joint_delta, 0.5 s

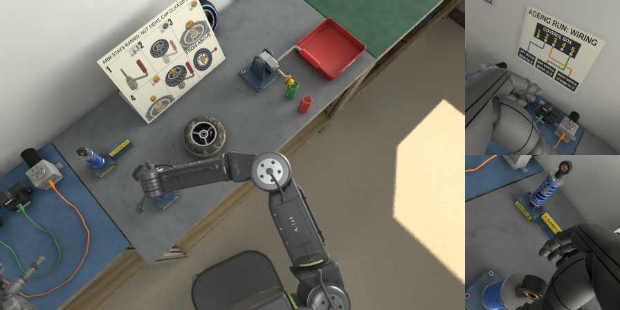R joints 102 8 -106 85 78 -58 56, 538 91 172, -11 -6 -99, 87 47 -13, 65, tips 13 1 104, 18 77 105, 3 80 105, -11 78 102, -24 80 90. L joints 48 116 -19 142 68 -67 143, 415 370 417, 79 -29 -54, -31 -95 5, 81, tips 13 10 103, 18 -89 104, 3 -89 105, -11 -90 102, -24 -88 86. Torso joints 705. Base. Camera 247 -73 1125, 27 -11 -96, -41 -91 -1

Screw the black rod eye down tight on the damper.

R491460504428549490437497t500501500i500500500m500497500r500499500l500500500 L501500498501499501501500
